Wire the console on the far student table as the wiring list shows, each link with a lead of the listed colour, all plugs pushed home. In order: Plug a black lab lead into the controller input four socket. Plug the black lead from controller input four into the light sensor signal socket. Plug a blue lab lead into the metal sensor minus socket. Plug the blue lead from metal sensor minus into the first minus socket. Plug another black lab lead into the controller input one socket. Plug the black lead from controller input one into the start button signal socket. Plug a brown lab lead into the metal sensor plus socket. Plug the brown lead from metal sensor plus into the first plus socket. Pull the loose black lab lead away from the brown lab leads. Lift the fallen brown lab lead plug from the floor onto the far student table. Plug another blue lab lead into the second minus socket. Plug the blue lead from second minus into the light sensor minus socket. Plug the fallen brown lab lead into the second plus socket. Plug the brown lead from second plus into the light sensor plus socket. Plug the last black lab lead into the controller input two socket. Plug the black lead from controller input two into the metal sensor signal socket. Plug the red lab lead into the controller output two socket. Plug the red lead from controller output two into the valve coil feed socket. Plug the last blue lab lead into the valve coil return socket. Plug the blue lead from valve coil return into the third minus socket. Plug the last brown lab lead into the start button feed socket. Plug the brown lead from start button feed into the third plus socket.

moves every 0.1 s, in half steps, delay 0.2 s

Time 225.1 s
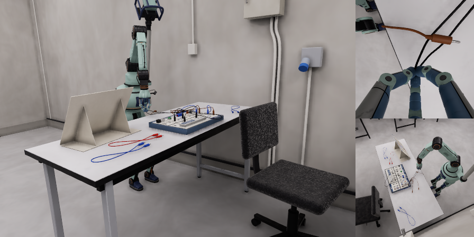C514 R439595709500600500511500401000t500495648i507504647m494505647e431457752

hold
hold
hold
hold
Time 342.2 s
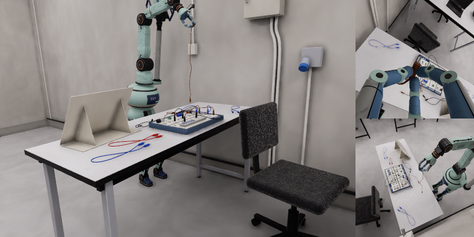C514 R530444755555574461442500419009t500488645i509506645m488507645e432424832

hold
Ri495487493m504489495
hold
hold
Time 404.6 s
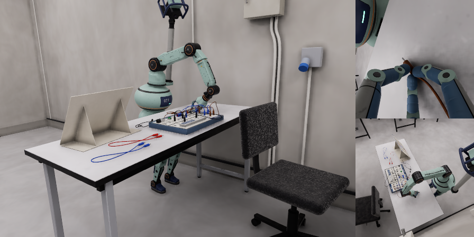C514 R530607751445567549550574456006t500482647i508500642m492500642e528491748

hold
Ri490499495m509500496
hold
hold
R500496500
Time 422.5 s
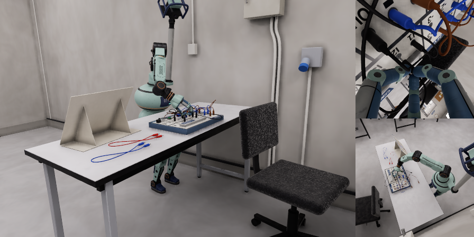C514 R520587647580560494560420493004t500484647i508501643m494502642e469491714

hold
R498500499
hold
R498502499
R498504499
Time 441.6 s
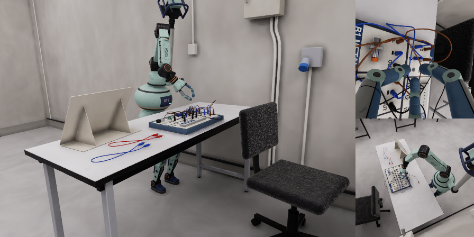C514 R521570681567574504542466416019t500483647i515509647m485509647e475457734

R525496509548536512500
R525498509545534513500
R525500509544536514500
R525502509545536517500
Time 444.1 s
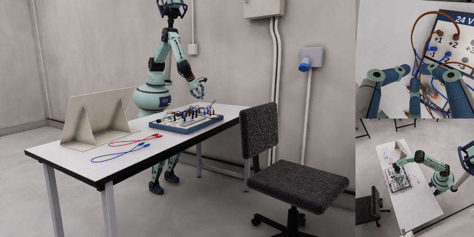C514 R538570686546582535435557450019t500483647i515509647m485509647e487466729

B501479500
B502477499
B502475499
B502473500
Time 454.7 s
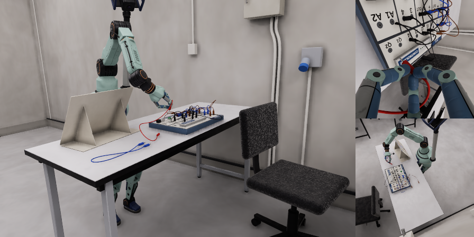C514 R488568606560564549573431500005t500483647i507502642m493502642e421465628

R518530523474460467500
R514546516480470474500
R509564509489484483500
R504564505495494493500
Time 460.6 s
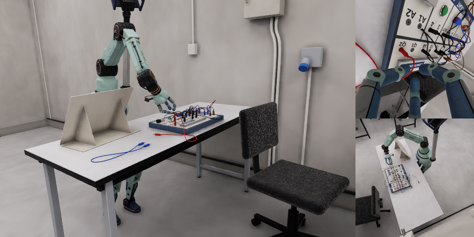C514 R488574608543577547561436547018t500483647i515508647m485509647e426467630

R486488457503520551500
R485500454498524553500
R487510460495526554500
R488522467490526554500
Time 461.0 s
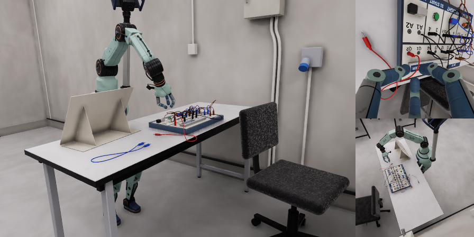C514 R485567600520585548585461534018t500483647i515508647m485509647e429469630

R490532477488524554500
R493538483484524553500
R496540491481524551500
R495542497479524550500
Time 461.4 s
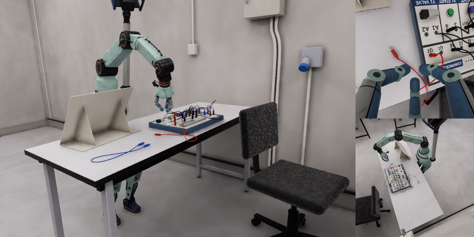C514 R481571592493591542599500517018t500483647i515508647m485509647e435481628

R497542501475524548500
R498542504470524545500
R500540504466524543500
R498540504466522539500
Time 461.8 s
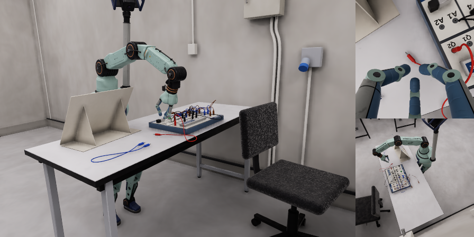C514 R480579591469589533594533499018t500483647i515508647m485509647e444495629

R495548504478512525500
R494552503490504511500
R495536502
hold
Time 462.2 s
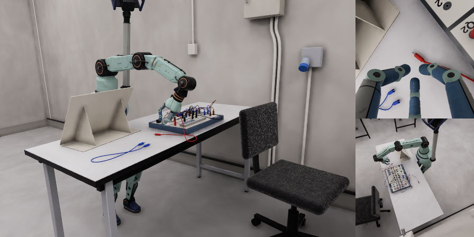C514 R478589591447582520577557473018t500483647i515508647m485509647e450509632

hold
hold
R489528508501498498500
R478554516501494498500
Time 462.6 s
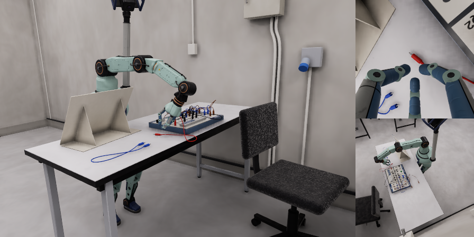C514 R478594592446582519577558472018t500483647i515508647m485509647e450512632

R480554512
R488538505
R495526502
R499518502
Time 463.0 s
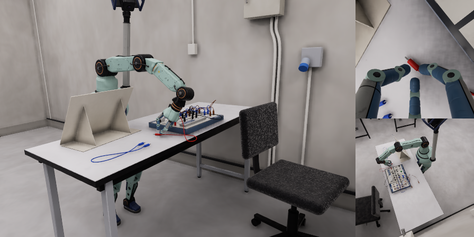C514 R475602594446582518578557474018t500483647i515508647m485509647e450511633

R500510500
hold
Ri501503501
Ri501504501m499504501
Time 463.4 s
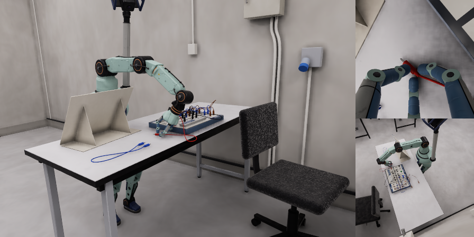C514 R474606594446582518578557474016t500483647i514506646m485506646e450513632

Ri489497498m511496498
R499506502i482492490m518492490
Ri484493490m516493490
Ri490497494m510497493
Ri493501497m508500496
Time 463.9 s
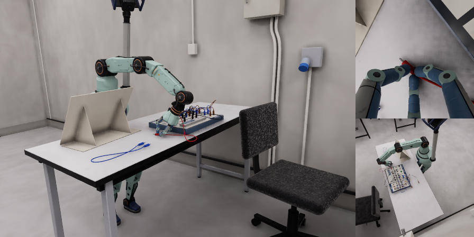C514 R474607594446582518578557474008t500483647i509503644m491503644e450514632

Ri492501497m509500496
Ri493501497
hold
hold
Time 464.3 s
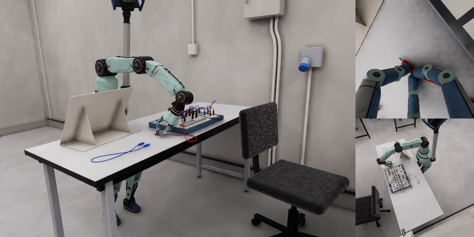C514 R474607594446582518578557474005t500483647i507501642m493501642e450514632

hold
R500496500
R500490500
R500482500
R500472500501498498500
R500456504511494492500
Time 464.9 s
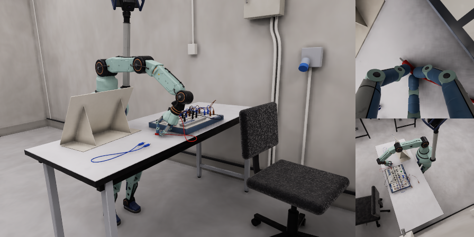C514 R474606594446582518578557474005t500483647i507502642m493502642e450513632

R503442508523490482500
R502440510530484473500
R500442509536478465500
R500442509539476459500
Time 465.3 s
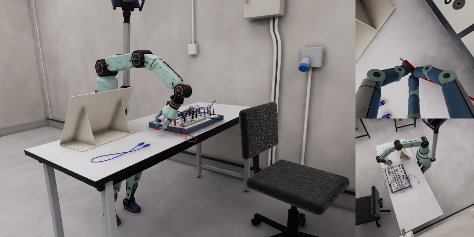C514 R474597595451584523583553482005t500483647i507502643m493502642e448503632

R502444510536476456500
R503446513531474453500
R502446517527474451500
R504448522526474450500
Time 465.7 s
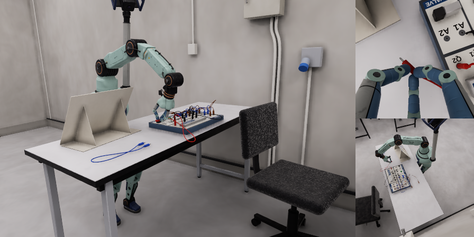C514 R475584598471588538596527509005t500483646i507502643m493502642e441488629

R506452528522474448500
R508458536520474447500
R511466544518474448500
R513478549516474447500
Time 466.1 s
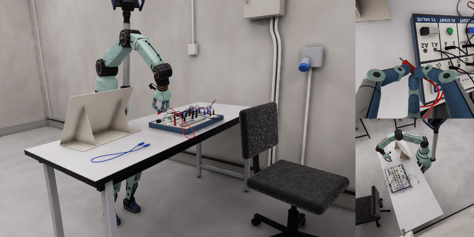C514 R477573603495586550594487531005t500483646i507502643m493502642e433475630

R515486555514474447500
R516496560512476446500
R517506563511478443500
R517520563507482443500
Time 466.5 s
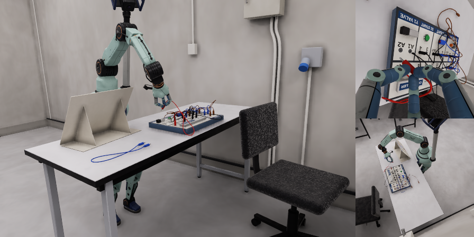C514 R480567614517577561574449544005t500483646i507502643m493502642e429467632

R515534557505486446500
R510554541501492462500
R504572522500496478500
R503570508501498489500
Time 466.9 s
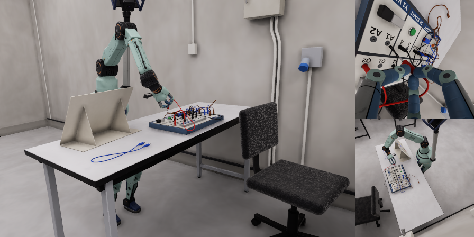C514 R485571627537563568540423550005t500483646i507502643m493502642e428467632

R501556503
R499530502
hold
R500502500
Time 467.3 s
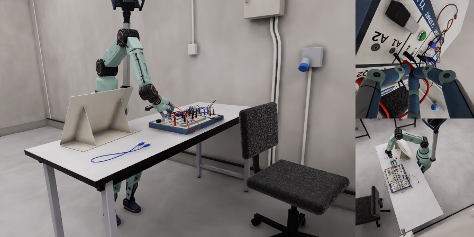C514 R486585630542558570530419550005t500483646i507502643m493502642e431477627

hold
hold
hold
R488502496501500494500
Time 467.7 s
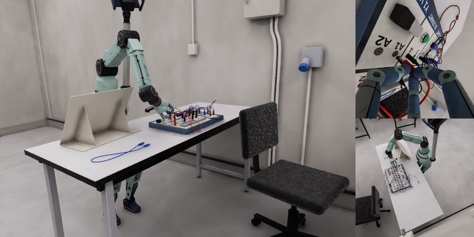C514 R486586630542558569530419550005t500483646i507502643m493502642e432478627

R479506493501500489500
R482510495500500491500
R496512500
R509510500500500500500
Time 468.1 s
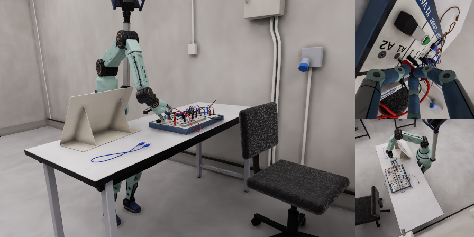C514 R483587629545556569526417550005t500483646i507502643m493502642e430478625

R518504500
R521502502
R521500504
R512500502
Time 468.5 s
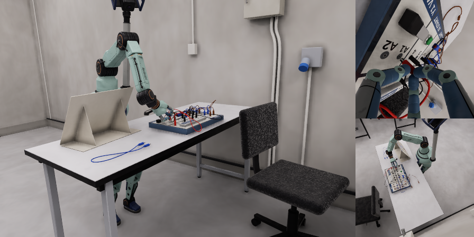C514 R485588629545556570526417550005t500483646i507502643m493502642e431480625

hold
R492498498
R483496498
R485492499
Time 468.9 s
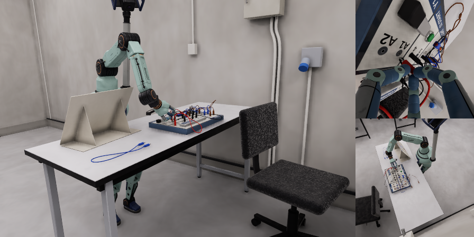C514 R488588630545556570526417550005t500483646i507502643m493502642e432481625

R491488500
hold
hold
hold
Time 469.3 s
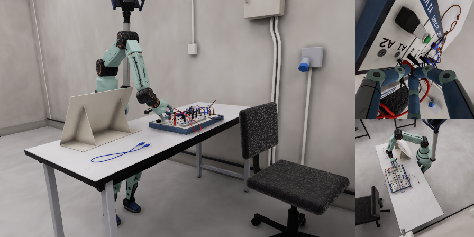C514 R485587630545556569526417550005t500483646i507502643m493502642e431479625

R500504500503500499500
R500508500505500498500
R500510500
R500508500
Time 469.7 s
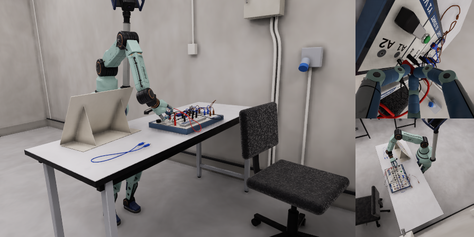C514 R485587630545555570526417549005t500483646i507502643m493502642e431479625

R501506498
R501508498
R500508500
R500506500
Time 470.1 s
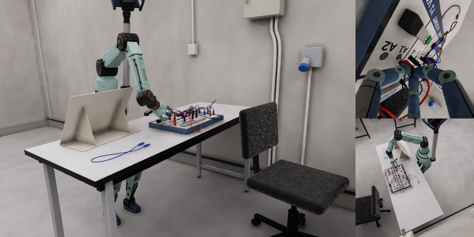C514 R485589630546554571525416548005t500483646i507502643m493502642e431482624

hold
hold
hold
R497506501
R498508499497500501500
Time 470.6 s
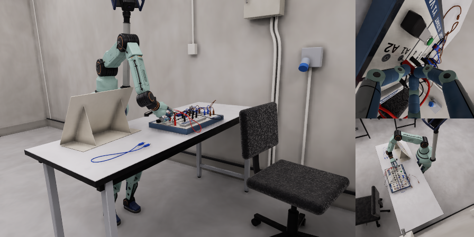C514 R485590629546554571525416548006t500483646i507503643m493502643e431483624

R500508500491500504500
R500506500485500508500
R499506502481502510500
R501504503480502512500
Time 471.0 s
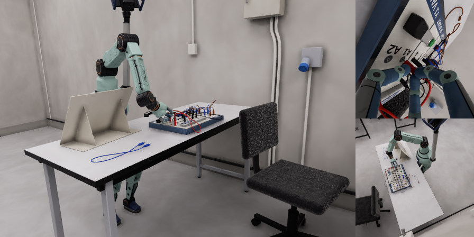C514 R485591629545556569526417550007t500483646i508505643m493504643e431482624

R502504501480500512500
R500506500482500513500
R500510500
R500514500
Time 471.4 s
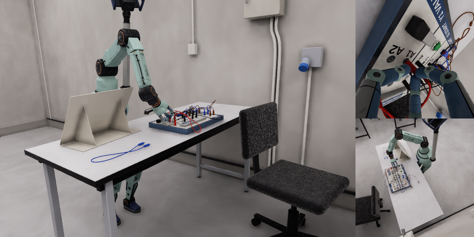C514 R485591629541569560533427560008t500483646i508506643m493505643e432475629

R501518498497500501500
R500520500i492494495m509492494
R500520500
R500522500i492494496m509493494
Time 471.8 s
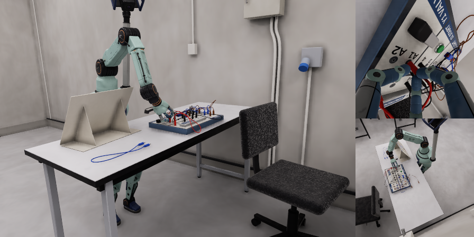C514 R484593629539572557535431563009t500483647i508507644m493507644e433474630

hold
hold
hold
R502508505i507500503m492500503
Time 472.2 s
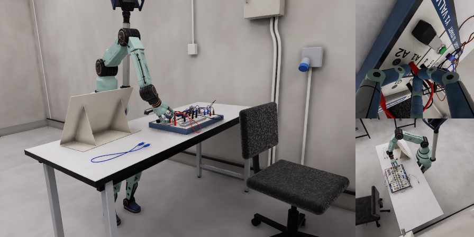C514 R484594628539572557535431563013t500483647i508510644m492510644e433475629

R502498505i509500504m491500504
R503494504i510500504m490500504
R502488501i505499502m493500502
R500488500i501499500m499499500
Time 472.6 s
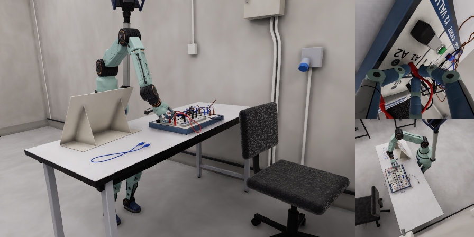C514 R484593629539573557535431563018t500483647i513510646m486509646e433475630

R501490498i499499499m502499499
R498488495i498500499
R494482490
R489470483
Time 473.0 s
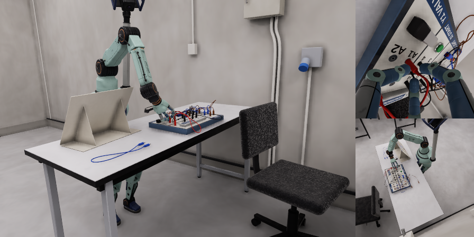C514 R484591629538573557536432564020t500483647i516508647m484509647e432473631

R485460477501502503500
R490450484508512511500
R497446494515526519500
R501452498521536529500
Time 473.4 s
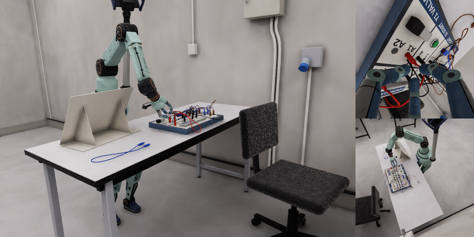C514 R482584625538573556538432563019t500483647i515509647m485509647e429469631

R502462496526542533500
R500470491525544535500
R500472482525546535500
R500478478525546535500
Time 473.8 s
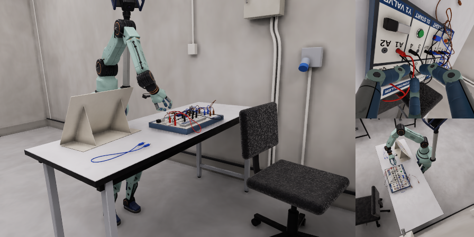C514 R482574624539572558567435537019t500483647i515509647m485509647e426463634

R503484472525546535500
R502488470525546535500
R500492469526546533500
R500496469526546533500
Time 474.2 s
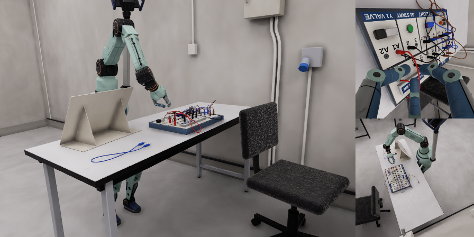C514 R482569619540572557588453498019t500483647i515509647m485509647e425462633

R501498467525546535500
R504498466525546535500
R504500466525546535500
R501502467525546535500
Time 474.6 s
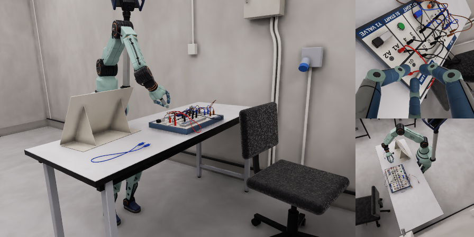C514 R482568613541571557591476465019t500483647i515509647m485509647e424464630

R501502467525546535500
R501502467525546535500
R501502467525544535500
R501502467526546536500
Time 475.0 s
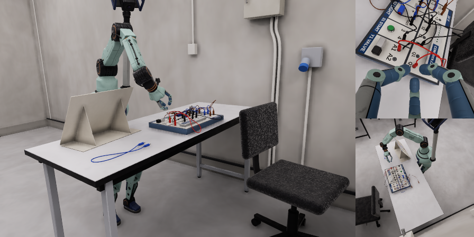C514 R483568605542571557575509434019t500483647i515509647m485509647e423468627

R502502465526546536500
R501502467526546533500
R501504467523546534500
R501502467525546535500
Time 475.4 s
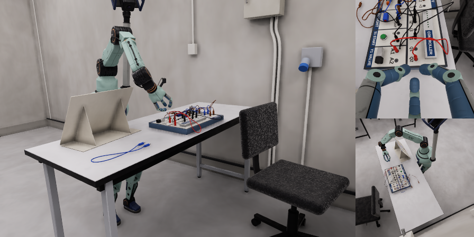C514 R483569597542571557538543418019t500483647i515509647m485509647e423473624

R502502465525544535500
R502502465525546535500
R502504465525546535500
R502502465525546535500
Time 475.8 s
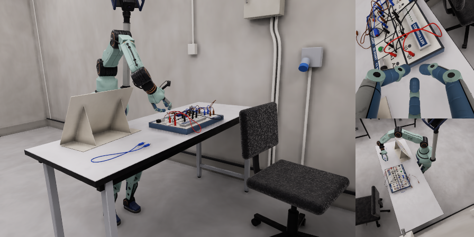C514 R483569591542571556502561421019t500483647i515509647m485509647e423478620

R503502468522544532500
R501502480512528520500
R499500493503510506500
hold
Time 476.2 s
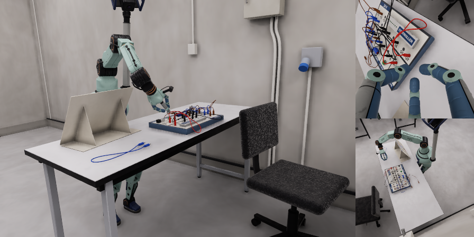C514 R484570583543572555458569442019t500483647i515509647m485509647e422484617

R499500502500500500500
hold
B500497500
B500493500
B500487500
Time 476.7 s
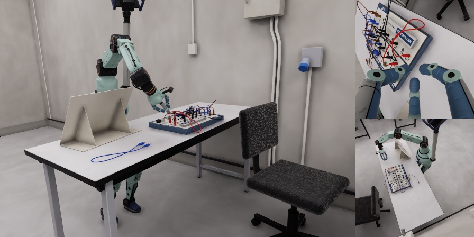C514 R483570582543572554455569443019t500483647i515509647m485509647e422484617

B501482500
B501477499
B501473499
B501470499
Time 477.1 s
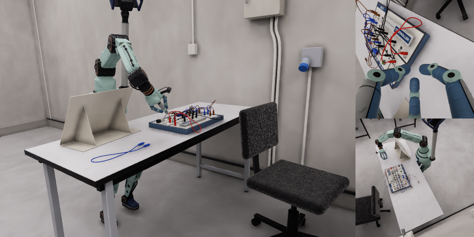C514 R480569579543572554455569443019t500483647i515509647m485509647e419484613

B501467499
B501465499
B501464500
B501463500
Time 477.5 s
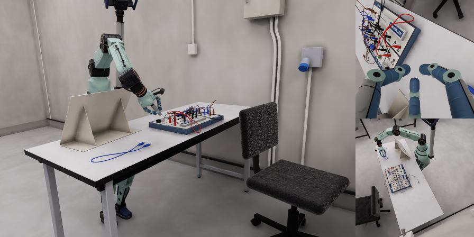C514 R472570568543572554455569443019t500483647i515509647m485509647e411484603

B501464499
B502466499
B502468499
B501470499
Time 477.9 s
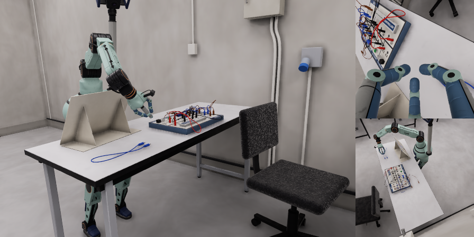C514 R463570557543572554455569443019t500483647i515509647m485509647e401484590

B500473500
B500478500
B501483500
B501487499
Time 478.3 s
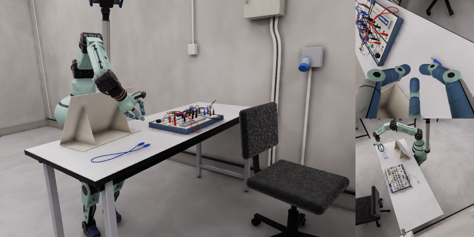C514 R454570544543572554455569444019t500483647i515509647m485509647e393484580

B500492500
R500500500
hold
hold
